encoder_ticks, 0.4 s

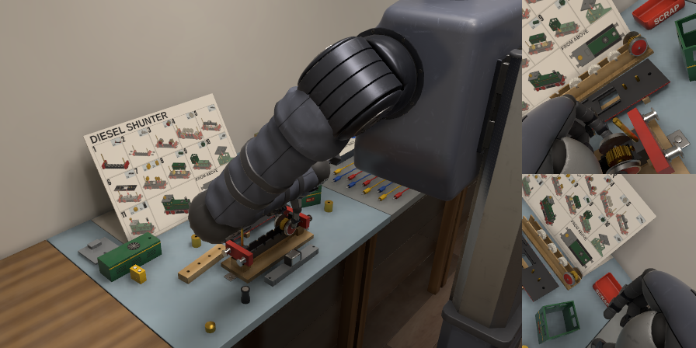R joints 28 81 -46 127 55 -48 32, 439 -301 260, 0 0 -100, 94 34 0, 14, tips 15 27 124, 15 68 126, 6 44 74, -10 40 66, -22 39 59. L joints 39 12 -92 97 1 -79 94, 398 -69 68, 0 -11 -99, -100 3 0, 23, tips 15 -20 124, 16 -72 126, 7 -45 62, -10 -43 56, -22 -42 51. Torso joints 818. Base. Camera -257 766 774, 58 -66 -48, -75 -66 0
2372,2971,1526,3495,2668,1497,2415,14,15,27,124,15,68,126,6,44,74,-10,40,66,-22,39,59,2487,2189,1003,3157,2059,1145,3120,23,15,-20,124,16,-72,126,7,-45,62,-10,-43,56,-22,-42,51,818,0,0,2048

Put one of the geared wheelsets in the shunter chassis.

2371,2972,1526,3496,2668,1497,2416,14,15,27,124,15,67,126,6,43,74,-10,40,66,-21,39,59,2480,2188,1000,3145,2050,1157,3123,8,17,-35,121,17,-57,122,7,-44,63,-10,-43,55,-21,-42,51,819,0,0,2048
